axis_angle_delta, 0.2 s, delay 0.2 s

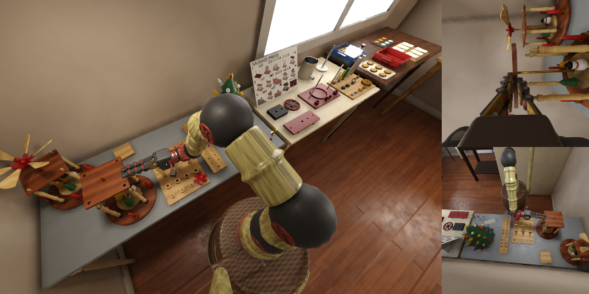R 429 410 988, -4 100 2, 0 2 -100, 10. Base. Camera 41 167 1590, 50 -21 -84, -38 -92 0

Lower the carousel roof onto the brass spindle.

position: 0.0 0.1 -1.1; rotation: 0.95 0.26 -0.16 0.2; gripper: 0.0
base: 0.0 0.0 0.0
